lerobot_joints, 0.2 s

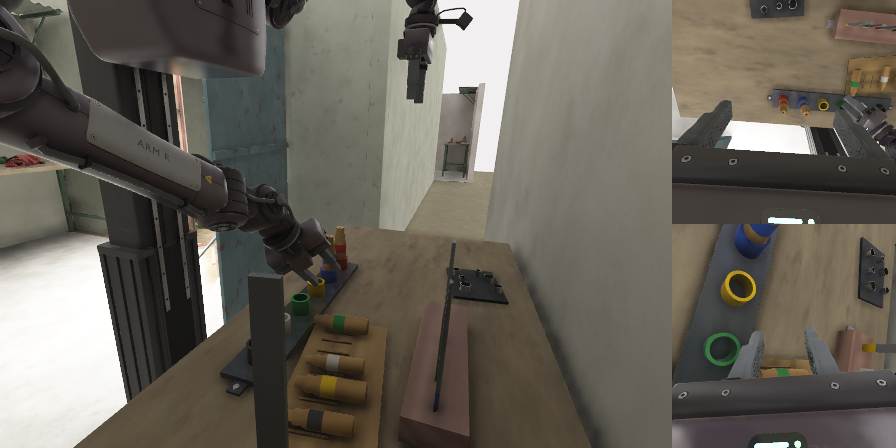R joints 24 36 -98 101 8 -29 -21, 276 58 98, 32 60 -73, 78 27 57, 43. L joints -27 126 31 124 -70 25 146, 398 292 449, 0 0 -100, 0 -100 0, 110. Torso joints 931. Base. Camera 505 -512 379, -33 90 -28, 94 34 2
{"right_j1.pos": 24.4, "right_j2.pos": 35.8, "right_j3.pos": -97.9, "right_j4.pos": 101.5, "right_j5.pos": 8.3, "right_j6.pos": -28.9, "right_j7.pos": -21.2, "right_grip.pos": 39, "left_j1.pos": -27.5, "left_j2.pos": 125.5, "left_j3.pos": 31.1, "left_j4.pos": 123.7, "left_j5.pos": -70.4, "left_j6.pos": 24.6, "left_j7.pos": 145.9, "left_grip.pos": 100, "t1.pos": 931.1, "forward.pos": 0.0, "left.pos": 0.0, "turn_left.pos": 0.0}

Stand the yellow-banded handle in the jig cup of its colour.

{"right_j1.pos": 26.6, "right_j2.pos": 37.5, "right_j3.pos": -100.3, "right_j4.pos": 102.6, "right_j5.pos": 10.2, "right_j6.pos": -31.5, "right_j7.pos": -29.0, "right_grip.pos": 39, "left_j1.pos": -27.5, "left_j2.pos": 125.5, "left_j3.pos": 31.1, "left_j4.pos": 123.7, "left_j5.pos": -70.4, "left_j6.pos": 24.6, "left_j7.pos": 145.9, "left_grip.pos": 100, "t1.pos": 931.1, "forward.pos": 0.0, "left.pos": 0.0, "turn_left.pos": 0.0}
